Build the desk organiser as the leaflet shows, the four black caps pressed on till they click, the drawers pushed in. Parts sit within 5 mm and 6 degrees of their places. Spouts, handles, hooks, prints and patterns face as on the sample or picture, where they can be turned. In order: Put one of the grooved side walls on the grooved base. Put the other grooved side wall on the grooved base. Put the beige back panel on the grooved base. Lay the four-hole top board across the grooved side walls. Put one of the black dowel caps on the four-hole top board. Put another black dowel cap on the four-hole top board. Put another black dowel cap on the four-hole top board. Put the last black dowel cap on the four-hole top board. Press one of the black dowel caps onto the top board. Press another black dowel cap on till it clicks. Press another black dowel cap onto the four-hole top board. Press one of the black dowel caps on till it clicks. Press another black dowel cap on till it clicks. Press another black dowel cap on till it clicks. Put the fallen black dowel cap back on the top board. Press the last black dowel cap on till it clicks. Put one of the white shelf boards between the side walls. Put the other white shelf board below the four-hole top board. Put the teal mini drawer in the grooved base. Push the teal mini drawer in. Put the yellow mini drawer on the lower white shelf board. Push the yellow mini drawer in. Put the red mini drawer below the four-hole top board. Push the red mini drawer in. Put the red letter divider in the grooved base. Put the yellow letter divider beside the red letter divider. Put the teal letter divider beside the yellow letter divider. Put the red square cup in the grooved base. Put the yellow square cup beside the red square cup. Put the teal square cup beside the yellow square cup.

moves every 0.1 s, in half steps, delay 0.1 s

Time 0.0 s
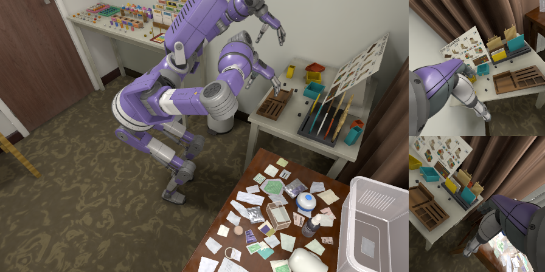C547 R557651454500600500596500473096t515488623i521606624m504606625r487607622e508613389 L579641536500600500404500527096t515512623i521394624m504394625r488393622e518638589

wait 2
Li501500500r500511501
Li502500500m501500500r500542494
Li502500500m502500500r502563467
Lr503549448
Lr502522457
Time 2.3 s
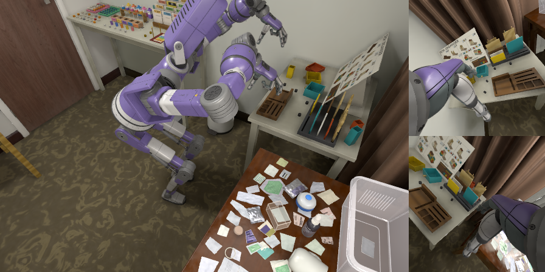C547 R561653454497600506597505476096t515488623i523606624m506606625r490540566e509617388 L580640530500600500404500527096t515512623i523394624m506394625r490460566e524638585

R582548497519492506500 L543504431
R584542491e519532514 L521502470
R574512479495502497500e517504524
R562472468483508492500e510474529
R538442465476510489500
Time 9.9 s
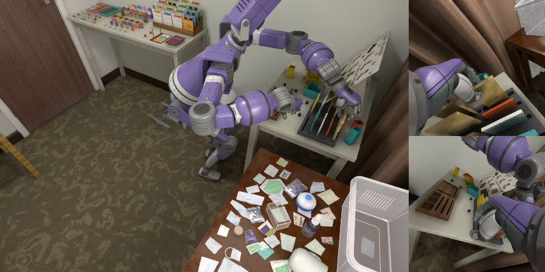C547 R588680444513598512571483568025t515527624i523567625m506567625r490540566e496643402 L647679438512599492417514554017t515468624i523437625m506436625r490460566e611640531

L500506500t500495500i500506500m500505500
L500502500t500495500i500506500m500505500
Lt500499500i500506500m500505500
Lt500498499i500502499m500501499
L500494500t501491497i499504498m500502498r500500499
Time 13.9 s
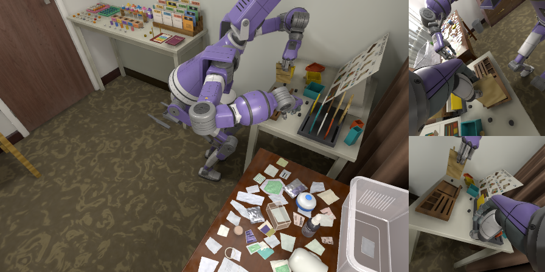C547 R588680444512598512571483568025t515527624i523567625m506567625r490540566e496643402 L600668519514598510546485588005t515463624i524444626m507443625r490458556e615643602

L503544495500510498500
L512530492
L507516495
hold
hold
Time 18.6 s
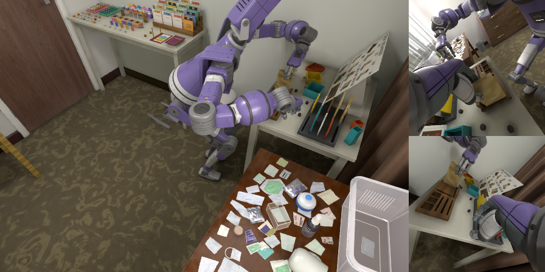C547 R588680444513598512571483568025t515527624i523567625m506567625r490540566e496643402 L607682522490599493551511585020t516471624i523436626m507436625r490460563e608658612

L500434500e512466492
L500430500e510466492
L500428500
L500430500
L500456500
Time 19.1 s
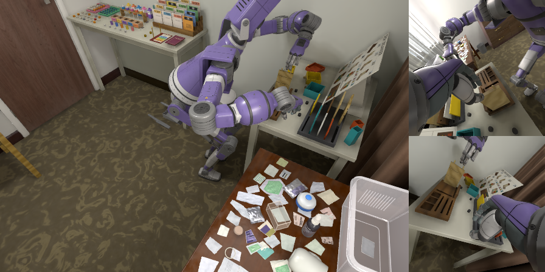C547 R588680444513598512571483568025t515527624i523567625m506567625r490540566e496643402 L607665522490599493551511585020t516471624i523436626m507436625r490460566e611650609

L500484500
hold
hold
L500500500
R500490500e500490500 L498490500e502510492
R500474502e498472500 L498474500e504514480
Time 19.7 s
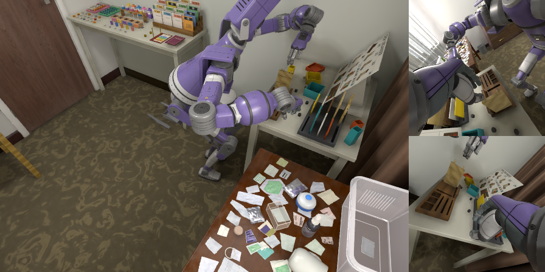C547 R588680444512598512571483568025t515527624i523567625m506567625r490540566e496643402 L607659522490599493551511585020t516471624i523436626m507436625r490460566e612647608

R500456502e498454502 L500458500e502506472
R498448500e498448502 L500448500498500498500e502494470
R500444500e500450500 L500444500e502486472
R500454500e500458500 L500454500500498500500e501482476
R502460500e500462500 L500460500e498480479
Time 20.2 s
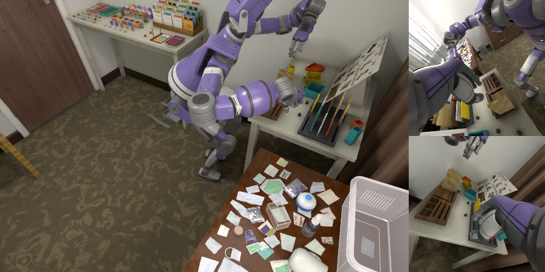C547 R588670444513598512571483568025t515527624i523567625m506567625r490540566e496632402 L607649522491599492551512585020t516471624i523436626m507436625r490460566e612647601

R500462498e500462500 L500462500e498480479
R500464498e500462500 L500464500e496480481
R500480500e500468500 L502478498e495490483
Re500482500 L502494498502502502500e499498487
Le499506494
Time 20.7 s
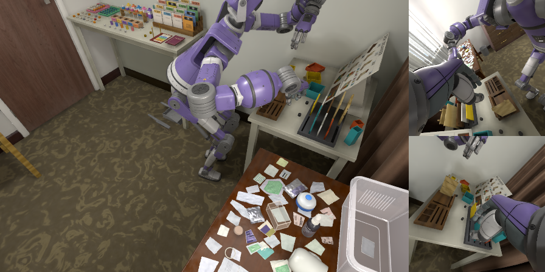C547 R588659444513598512571482568025t515527624i523567625m506567625r490540566e496622402 L607638522491599492550512586020t516471624i523436626m507436625r490460566e612643596

L500500500500500500500
hold
hold
R532508505501514506500t500501500 L519518506500486502500
R563518509503528513500t501510498i500496499m500496499r500500498 L538534512500470502500
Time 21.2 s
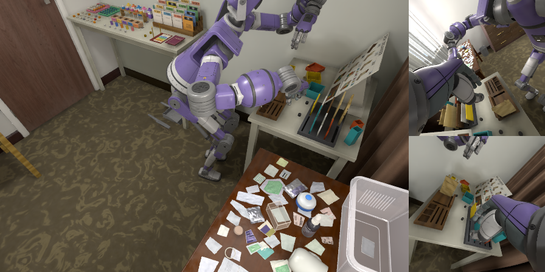C547 R588659444513598512571483568025t515527624i523567625m506567625r490540566e496622402 L607639522490599492551512585020t516471624i523436626m507436625r490460566e611644595

R580520517505534515500t500503500i500499500m500499500r500500499 L549544519500464502500
R578514518503534513500t501511497i499494499m500495498r500500498 L546540522498464502500
R577512520503534513500t500498500i500501500m500500501r500500501 L546534524496464501500
R579510521503536513500t499495501m500501501 L550530527496464499500
R580508519503536513500i501503501 L554522526496464497500
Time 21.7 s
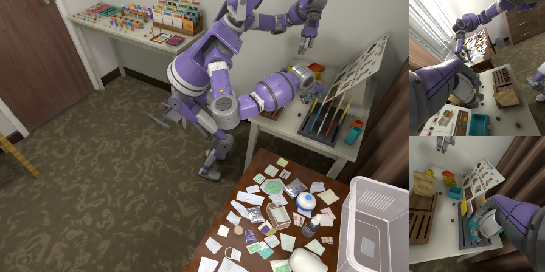C547 R606664448504599514589490545012t516536622i523563624m506563624r490540565e518637402 L618648526491599488523514596020t516471624i523436626m507436625r490460566e605649606

R578504516505536513500 L556518526497464495500
R574502516505534513500 L554516524497466495500
R574500516505534513500 L554522524497464495500
R575498514504534511500 L545532520499464494500
R575498512506534511500 L533540517499466494500
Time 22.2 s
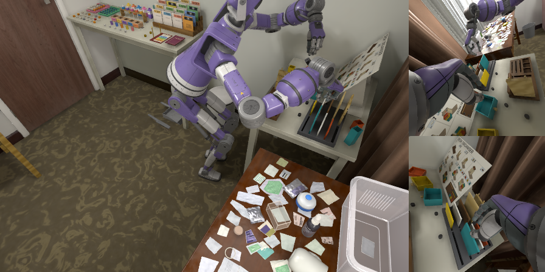C547 R626665453496598519599502515022t515529624i524566625m506565625r490540566e541643409 L633654532499599483491516598020t516471624i523436626m507436625r490460566e599650615

R571498511506534511500 L516528510499480496500
R569496510506534511500
R572496509506536511500
R572498509506536511500
R570502509506534509500 L500500500
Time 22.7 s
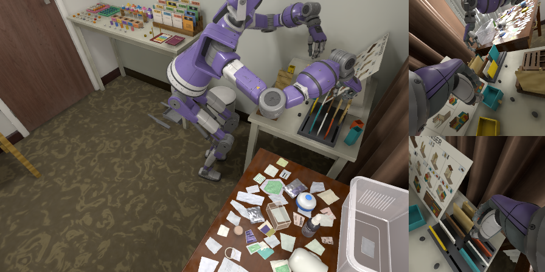C547 R646664456491596527598513484022t515529624i524566625m506565625r490540566e561642420 L638660535504599483476517596020t516471624i523436626m507436625r490460566e595652619

R567508510506534509500
R555526512504534511500
R540538513504532509500
R523528509503522505500
R507512504
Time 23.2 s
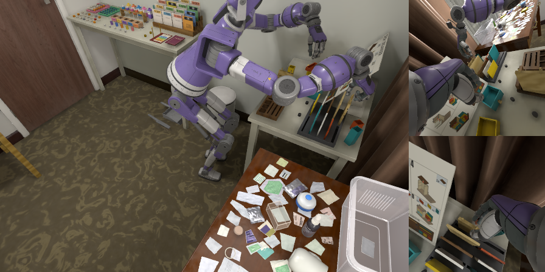C547 R661669459491593534586525456022t515529624i524566625m506565625r490540566e574639433 L638660535504599483476517596020t516471624i523436626m507436625r490460566e595652619

hold
R500500500
hold
hold
R500512500
R500524500t500502500i500497500m500498500e495506495
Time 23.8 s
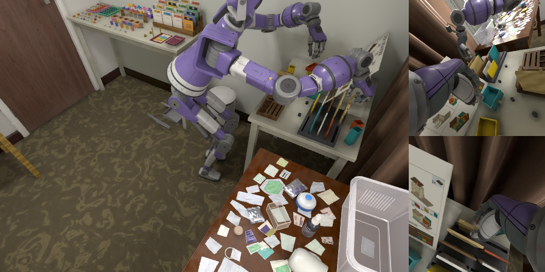C547 R662670460492593535584525453022t515529624i524566625m506565625r490540566e575640434 L638660535504598483476517596020t516471624i523436626m507436625r490460566e595652619

R500536500t501504499i500498499
R500536500t500502500i500498500
R498530500t500503500i500496500m500495500
R500518500t500502501
Rt500503500i500495500m500495500
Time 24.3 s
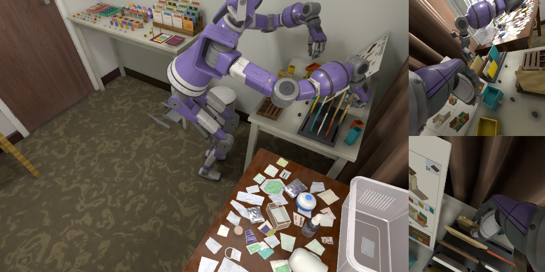C547 R662677460492593535584525453017t515531624i524563625m506563625r490540566e574643434 L638660535504598483476517596020t516471624i523436626m507436625r490460566e595652619

R500502500t500504500i500495500m500495500
Rt500504500i500495500m500495500
Rt500499500m500500499
R500494500t500506498i499498499m500498498r500500499
R500482500t501513496i499496498m500495498r500500497
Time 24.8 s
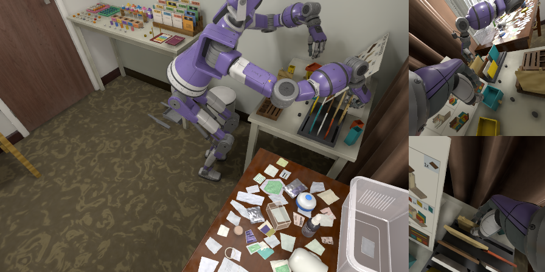C547 R662679460492593535584525453009t515533625i524557626m506557626r490540566e574643434 L638659535504598483476517596020t516471624i523436626m507436625r490460566e595652619

R500454502t502517494i498494497m500493497
R500434502r500500497
R500452500i498492498m499492497r500500497
R500480500t501513496i499491497m499492496r500500497
R500498500r500500497
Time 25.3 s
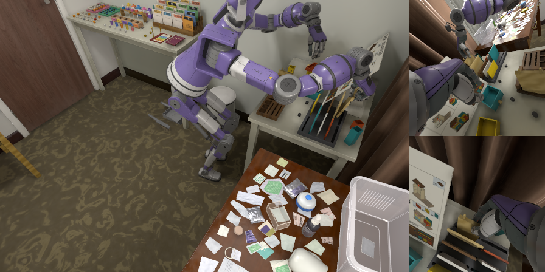C547 R662668460492593535584525453006t516537623i523557625m507557625r490540562e575638434 L638659535504598483476517596020t516471624i523436626m507436625r490460566e595652619

hold
Ri498493497r500501497
hold
R503494496
R513460484498492498500r500501499
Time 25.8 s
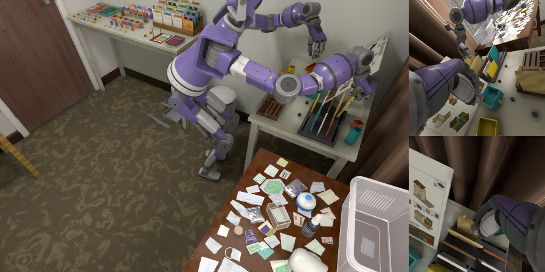C547 R662668460492593535584525453006t515536624i523557625m506556625r490541557e575638434 L638660535504598483476517596020t516471624i523436626m507436625r490460566e595652619

R522422472495484495500
R520404474493474494500
R511406486491468492500r500501499
R494412509492464490500
R476422528492462490500e494462489
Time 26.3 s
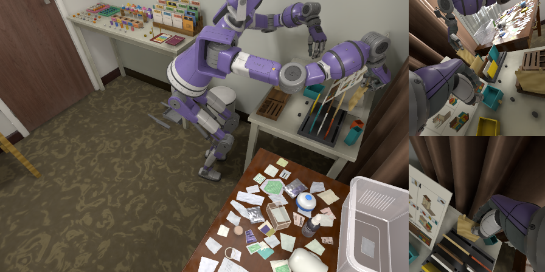C547 R666650455490595529592520467006t515536624i523557625m506556625r490542556e579627437 L638660535504598483476517596020t516471624i523436626m507436625r490460566e595652619

R456442546491462492500e486484479
R441460559493462492500e483504474
R433482566495462495500e481518474
R429492567497462495500
R422502568496460497500
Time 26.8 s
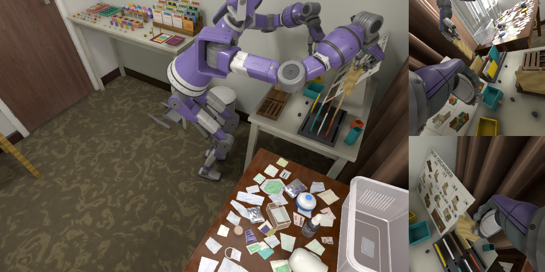C547 R654636467490598519599511500006t515536624i523557625m506556625r490543556e575624432 L638660535504598483476517596020t516471624i523436626m507436625r490460566e595652619

R418510569496460499500
R419516567498460502500
R417520566499460504500
R413524565497460505500
R411526563497462505500
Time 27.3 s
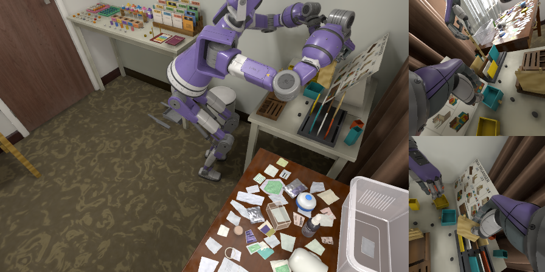C547 R633639484486598511593510535006t515536624i523557625m506556625r490543556e572631428 L638660535504598483476517596020t516471624i523436626m507436625r490460566e595652619

R409532563496462507500e496520499
R410536559496462511500
R410540557493462513500
R411546555491464512500
R414554549489464512500
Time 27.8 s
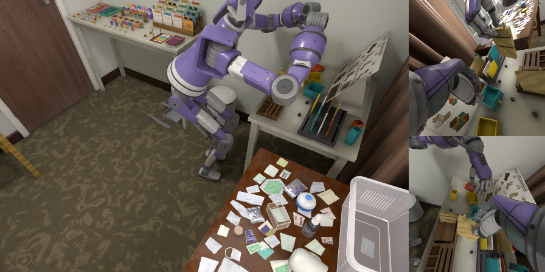C547 R609647499478597499575518564006t515536624i523557625m506556625r490543556e572636429 L638660535504598483476517596020t516471624i523436626m507436625r490460566e595652619

R418564548489464514500
R442580541487466514500t500514495m499492496
R471588529487470512500
R498578512492480507500
R513558499497492504500
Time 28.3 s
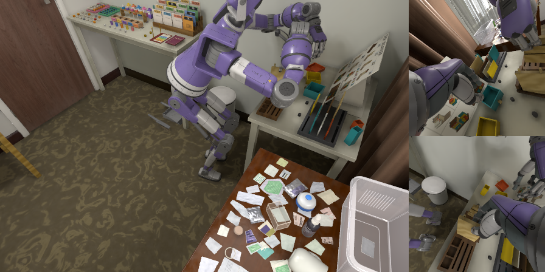C547 R592665510471593480549533581006t515536624i523557625m506556625r490543556e574645436 L638660535504598483476517596020t516471624i523436626m507436625r490460566e595652619

R514536493
R509516496
hold
hold
hold
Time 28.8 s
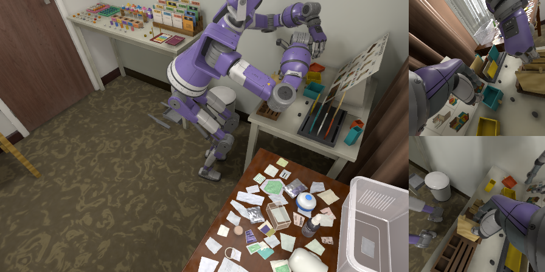C547 R594674509470593478546534582006t515536624i523557625m506556625r490543556e573650436 L638660535504598483476517596020t516471624i523436626m507436625r490460566e595652619

R502508502498500500500
R503514505498500502500
R500512510498500502500
R497504514500500500500
R488500499509500494500
R482498480521500488500
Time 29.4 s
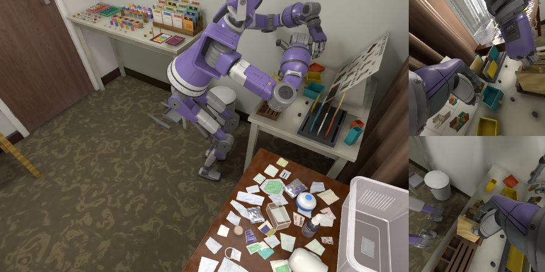C547 R594676511469592477545536582005t515536624i523556625m506556625r490543556e574650438 L638660535504598483476517596020t516471624i523436626m507436625r490460566e595652619

R478496467526500485500
R481498465526500485500
R495506466527500498500
R509516465527500510500
R516524473518500514500
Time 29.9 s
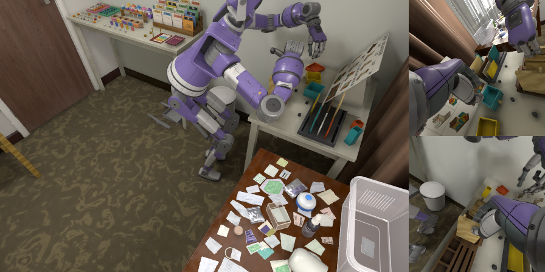C547 R591675505479598497548513587005t514536624i523556625m506556624r490543556e559656425 L637659535504598483476517596020t516471624i523436626m507436625r490460566e595652619

R513530484510500512500
R505522495
hold
hold
hold
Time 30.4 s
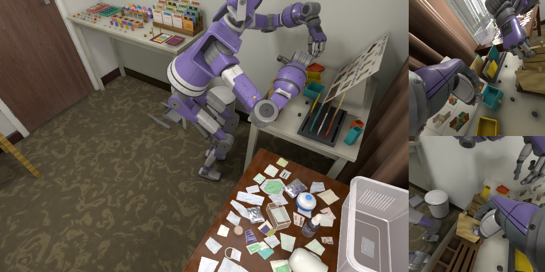C547 R593679502472596506547508588005t515536624i523556625m506555624r490543556e555659423 L637659535504598483476517596020t516471624i523436626m507436625r490460566e595652619

R502500498
R502496498500500500500
R502490500
R500488502
R500490502
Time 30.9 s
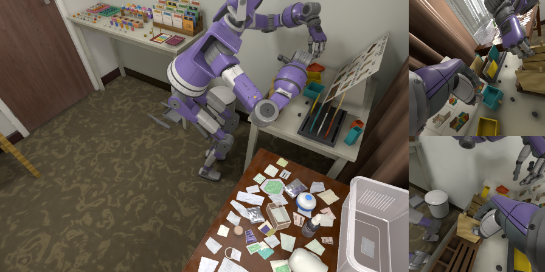C547 R594677501472596506547508588005t515536624i523556625m506555624r490543556e555658423 L638660535504598483476517596020t516471624i523436626m507436625r490460566e595652619

hold
hold
hold
R500500510492502500500
R500498520482502500500
R499498524476502499500
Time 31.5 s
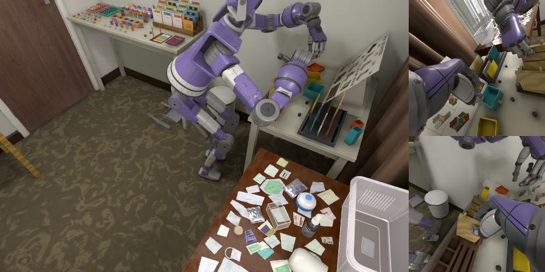C547 R594677502472596505548510587005t515536624i523556625m506555624r490543556e557658423 L638659534504598483476517596020t516471624i523436626m507436625r490460566e595652619

R499498524476502499500e547472528
R499498522475502501500
R499498522477502501500
R499500514486502499500
R501500506
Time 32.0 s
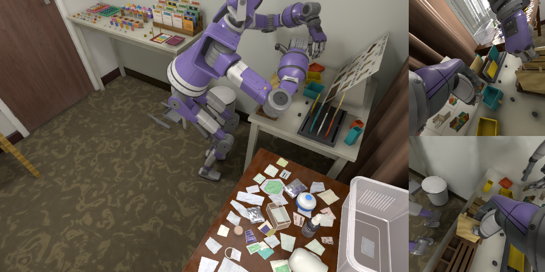C547 R593676508471595484549529582005t515536624i523556625m506555624r490543556e569651432 L638659535504599483476517596020t516471624i523436626m507436625r490460566e595652619

hold
hold
hold
R500508500500500502500t500514495i500494498m500494497
R500514502
R498512510500498502500
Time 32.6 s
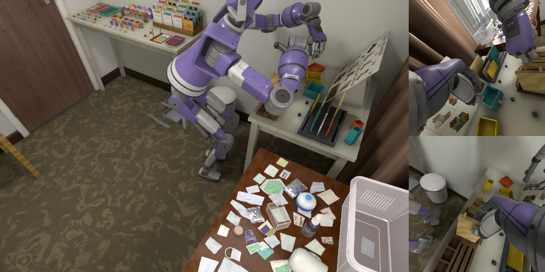C547 R593677508472594482550530581005t515536624i524556625m506555624r490543556e570651433 L638659535504598483476517596020t516471624i523436626m507436625r490460566e595652619

R495504513
R490498500509500494500
R483496482519500486500
R482496470526500483500
R482498468528500485500
